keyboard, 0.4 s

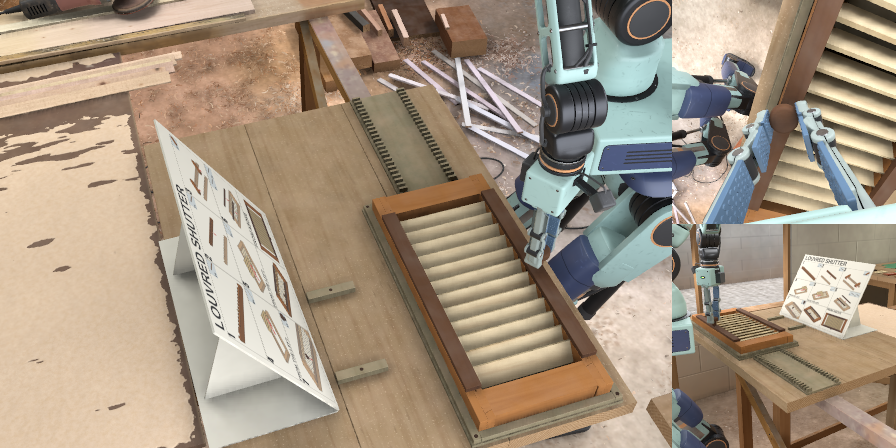R 299 968 855, 0 100 0, -62 0 -78, 29. Camera 1056, -2 73 69, 100 2 0

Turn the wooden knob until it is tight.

> e46 x11
